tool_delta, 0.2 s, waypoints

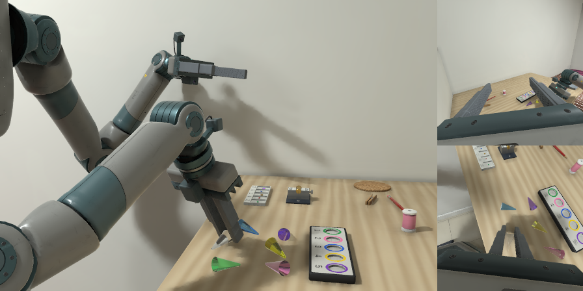R 19 310 816, 33 86 38, 75 0 -66, 23. L 21 10 1167, 69 8 -72, -71 -10 -70, 108. Camera 336, 0 17 99, 100 1 0

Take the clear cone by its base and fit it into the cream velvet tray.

R522512462501507514477 L488533535496498509476
